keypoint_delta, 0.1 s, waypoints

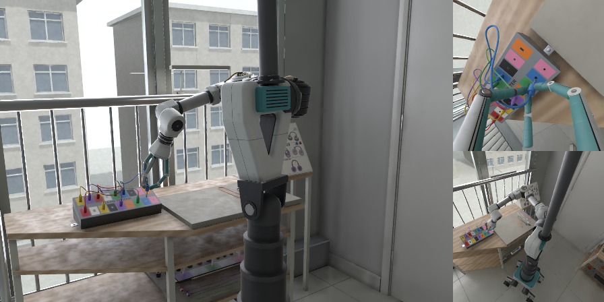R -324 407 1456, -42 89 16, 62 41 -67, 10, tips 0 -7 198, 17 10 200, -7 3 199. Base. Camera 533, 0 18 98, 100 1 0

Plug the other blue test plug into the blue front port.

R498509501506504494493496507t500508497i485491494m513494495 B500500500
